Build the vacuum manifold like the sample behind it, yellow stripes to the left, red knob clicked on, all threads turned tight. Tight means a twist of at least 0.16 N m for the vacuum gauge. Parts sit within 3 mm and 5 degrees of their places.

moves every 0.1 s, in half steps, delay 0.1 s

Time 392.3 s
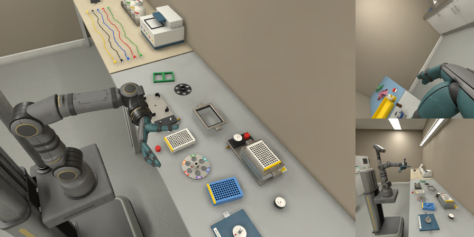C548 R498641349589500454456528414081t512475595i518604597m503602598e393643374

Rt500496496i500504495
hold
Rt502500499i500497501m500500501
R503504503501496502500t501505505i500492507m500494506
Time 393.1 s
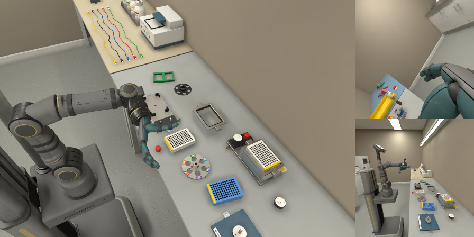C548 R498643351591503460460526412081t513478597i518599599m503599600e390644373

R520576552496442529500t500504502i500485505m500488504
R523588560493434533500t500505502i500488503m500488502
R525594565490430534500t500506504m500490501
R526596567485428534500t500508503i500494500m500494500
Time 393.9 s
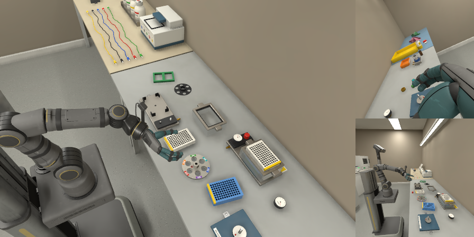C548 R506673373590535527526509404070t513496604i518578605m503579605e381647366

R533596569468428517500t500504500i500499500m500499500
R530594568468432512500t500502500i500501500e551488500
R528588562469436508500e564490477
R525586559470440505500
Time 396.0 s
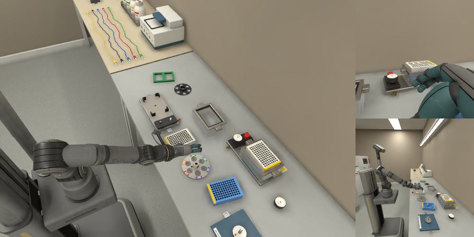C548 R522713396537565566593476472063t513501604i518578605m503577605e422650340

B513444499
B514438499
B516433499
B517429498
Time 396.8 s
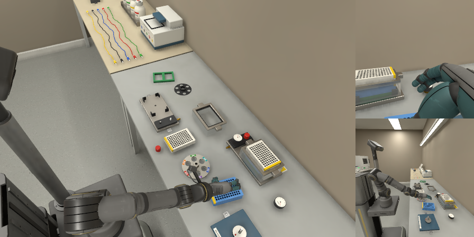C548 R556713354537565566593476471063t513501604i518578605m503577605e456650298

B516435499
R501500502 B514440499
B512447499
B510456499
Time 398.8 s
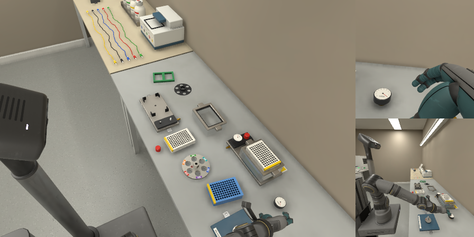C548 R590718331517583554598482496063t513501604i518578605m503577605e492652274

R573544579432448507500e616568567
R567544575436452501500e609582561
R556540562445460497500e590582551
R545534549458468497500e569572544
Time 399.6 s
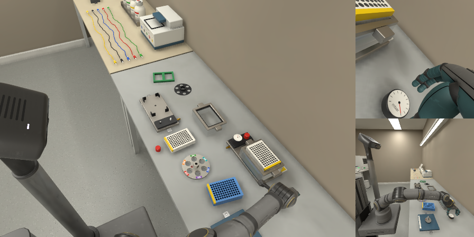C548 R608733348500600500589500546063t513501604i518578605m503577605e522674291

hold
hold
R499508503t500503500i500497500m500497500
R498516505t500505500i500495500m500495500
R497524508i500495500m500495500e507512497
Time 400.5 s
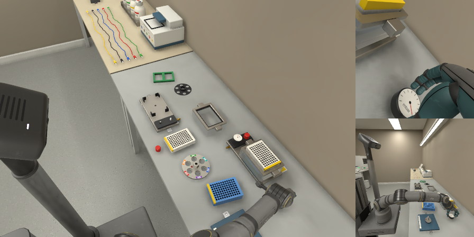C548 R607738350500600500589500546049t513508604i518570605m504570605e523676290

Rt500504500i500495500m500495500
Rt500504500i500495500m500495500
Rt500504500i500495500m500495500
Rt500499500i501500500m500495500
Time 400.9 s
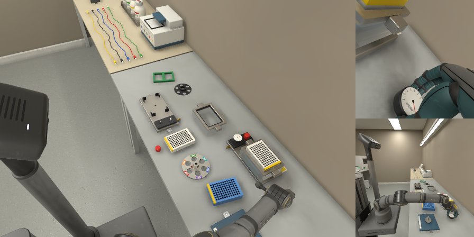C548 R607739350500600500589500546040t513512605i518565605m504564605e523677290

Rt500501500i500499500m500499500
Rt500506499i500497499
Rt501513498i499493499m500499499
Rt501514498i500492499m500497499
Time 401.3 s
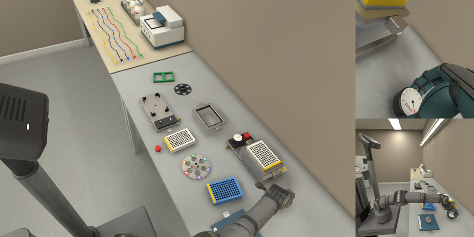C548 R607739350500600500589500546039t513512604i518564605m504563605e523677290

Rm500496499
Ri500491499m500495499
hold
hold
R500492500
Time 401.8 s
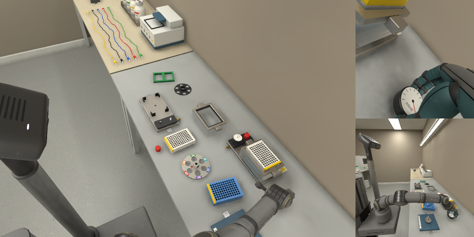C548 R607739350500600500589500546038t513513604i518564605m503563605e523677290

R500482500
R492460497500494500500
R483442494500488500500
R463430487502472499500
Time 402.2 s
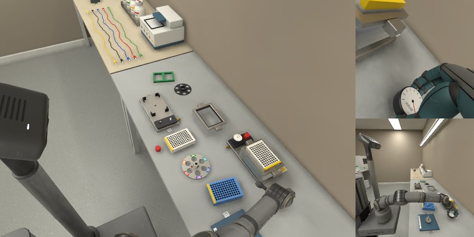C548 R607735350500600500588500547038t513513604i518564605m503563605e522675289

R442428477500458500500
R418442470500438500500
R399458462500426500500
R388476460500416500500
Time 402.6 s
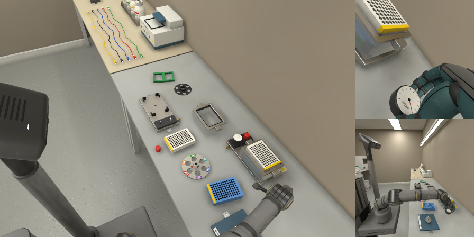C548 R597725346500600500574500568036t513513604i518564605m503560605e517672276

R387486458500414500500
R396494463501420502500
R412496467501432502500
R435498476501450502500
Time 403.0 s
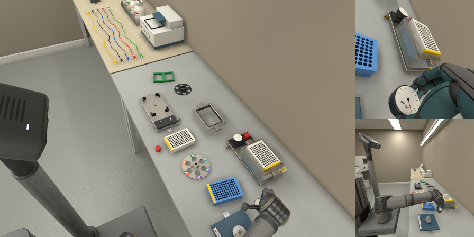C548 R579722339501600500535500594036t513513604i518564606m503560605e512676262

R457500484501466502500
R476500492
hold
hold
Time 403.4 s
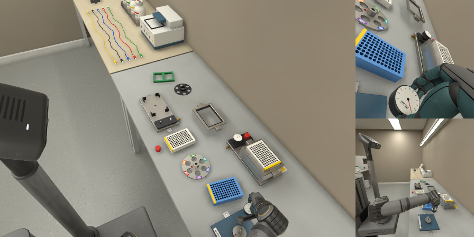C548 R572722337501600500517499599036t513513604i518564606m503560605e511679259

R500500500
hold
hold
B500502500
B500507500
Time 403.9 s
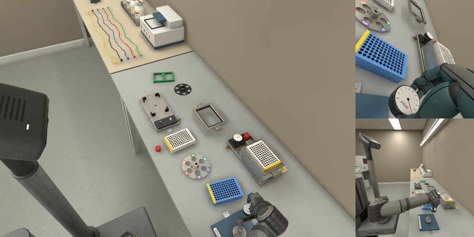C548 R571722337500600500516499599036t513513604i518564606m503560605e511679259

Rt501513498i499490498m500499500 B500515500
B500524500
B499532500
B499540500
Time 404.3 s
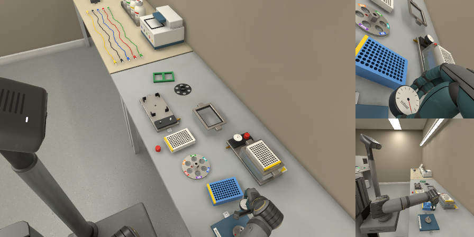C548 R569722342500600501517499599036t512513604i518564605m503561605e509679264

B499547500
B499554500
B499560500
B499565500
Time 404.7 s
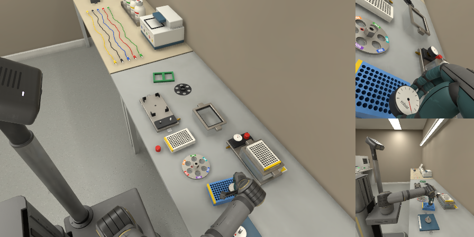C548 R558722362500600501517499599036t512513604i518564605m503561605e498679285

B499570500
B498573501
B498576501
B498578500
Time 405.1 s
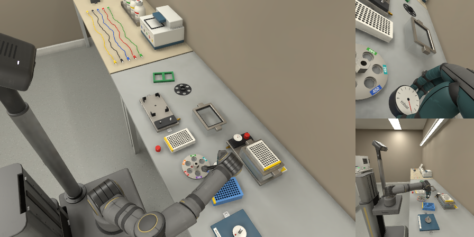C548 R545722388500600500516500599036t512513604i518564605m503561605e485679310

B499579500
B499579500
B499578500
B499576500
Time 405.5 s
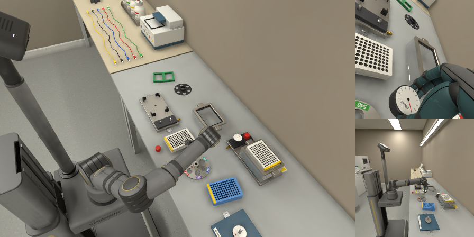C548 R533722412500600500516500599036t512513604i518564605m503561605e474679331

B499573500
B499569500
B498564500
B498558500
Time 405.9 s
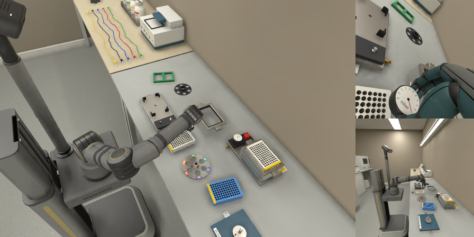C548 R518722441501600500516500599036t512513604i518564605m503561605e458679363

B499552500
B500546500
B500539500
B499531500
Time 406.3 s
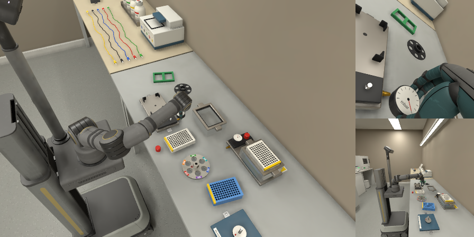C548 R510722458501600500516500599036t512513604i518564605m503561605e450679380

B499523500
B499514501
hold
hold
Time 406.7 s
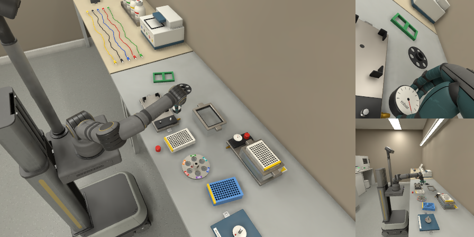C548 R506722464501600500516500599036t512513604i518564605m503561605e446679386

hold
hold
hold
R495500498500492500500
R488502492500482500500
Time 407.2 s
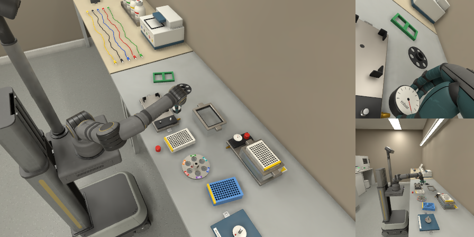C548 R507722463501600500516500599036t512513604i518564605m503561605e447679385

R475506486500464500500
R464510479500450500500
R459514477499442503500
R459516477499444503500
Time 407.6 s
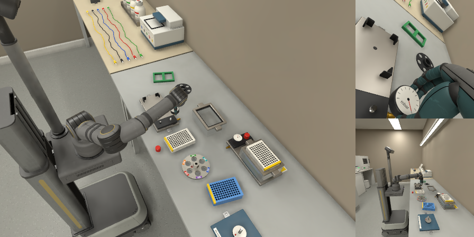C548 R503723461501600500500500600036t512513604i518564605m503561605e447682384

R470520484498458501500e507510502
R481522490500474500500e500500500
R492516497500488500500e499494503
hold
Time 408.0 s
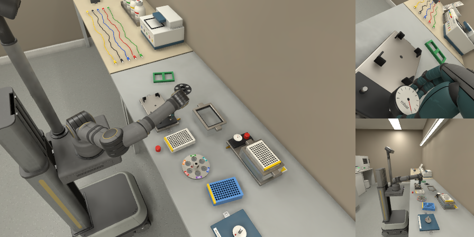C548 R498727458500600500473500596036t512513604i518564605m503561605e448685383

R500502500
R500500500
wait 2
R503500501
R507500502
hold
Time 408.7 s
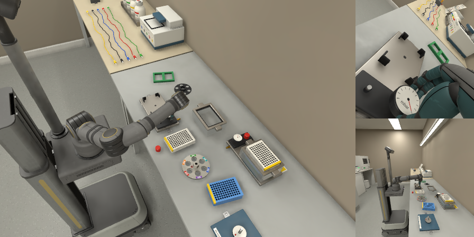C548 R498728458500600500472500596036t512513604i518564605m503561605e448685384

R507502502
R503504501
R503508501
R500512500
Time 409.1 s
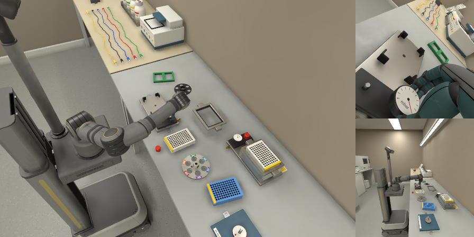C548 R499728458500600500472500596036t512513604i518564605m503561605e449685384

R500512500
R500508500
hold
R500498500
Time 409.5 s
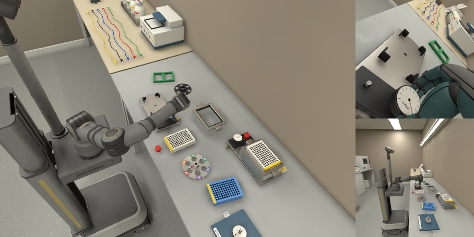C548 R499730458500600500472500596036t511514604i518564605m503561605e449686384

hold
hold
Rt503512498
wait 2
R494500496498518501500
R490500495498542501500
R490500495497580499500
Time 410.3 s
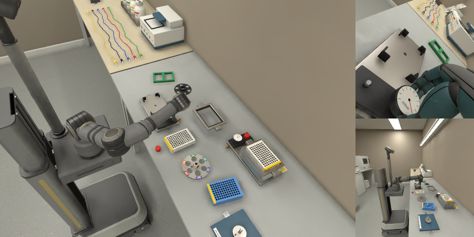C548 R499730458500600500476500597036t511514604i518564605m503561605e447684383

R492500497499608498500t505512499
R493500498499628498500
R496500500500636500500
R496500500500636500500t507511499m501497499
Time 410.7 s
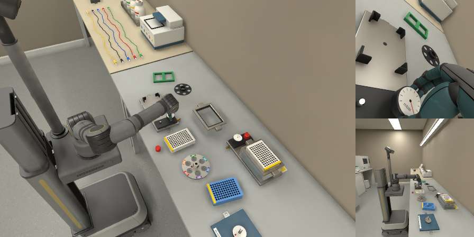C548 R498730458501600499535501594036t509514604i518564605m503562605e432667383

R496500501502632499500
R496500501501630497500
R498498501501630497500
R499498503499634498500
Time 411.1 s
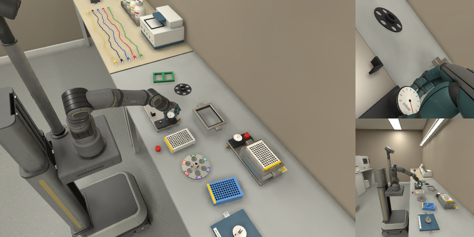C548 R498730457500600499590501544037t511514604i518564605m503562605e414645414

R499500503499636498500e426514736
R501498504499638498500
R503498503501638497500
R503498503499640498500t506512498i499490498
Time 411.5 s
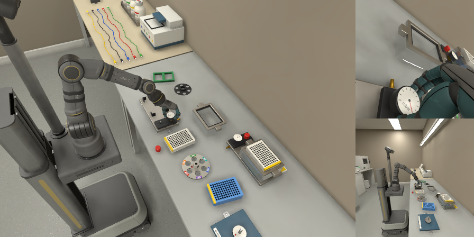C548 R498730457499600499595501469037t512513605i518564605m504561605e404649451

R503498503499640496500
R503500503499640498500
R503500503499638498500
R504500500499638498500
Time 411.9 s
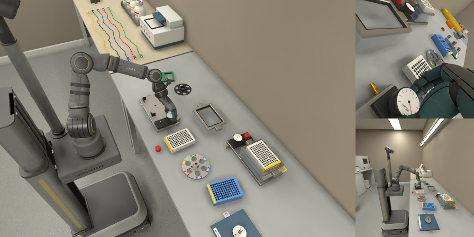C548 R497730457500600499553500415037t512512605i517563605m504561605e407660467

R504498500499638498500
R506500500499624498500
R506500498500604500500
R505498496500570500500
